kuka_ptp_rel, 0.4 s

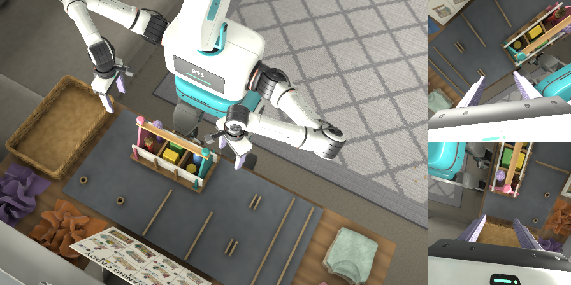R joints 148 52 -121 119 -52 90 140, 339 -228 281, 0 1 -100, 99 14 0, 80. L joints 117 57 -82 120 -60 107 -138, 331 230 283, 0 -1 -100, -45 -89 1, 80. Torso joints 290. Base. Camera 904 443 1583, -40 -20 -89, -49 87 3

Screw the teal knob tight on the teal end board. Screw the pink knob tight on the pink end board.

R: PTP_REL {A1 0.21, A2 0.82, A3 -0.22, A4 0.07, A5 -0.31, A6 0.49, A7 -0.49}
L: PTP_REL {A1 -0.38, A2 0.56, A3 0.47, A4 0.12, A5 -0.15, A6 0.40, A7 -0.34}
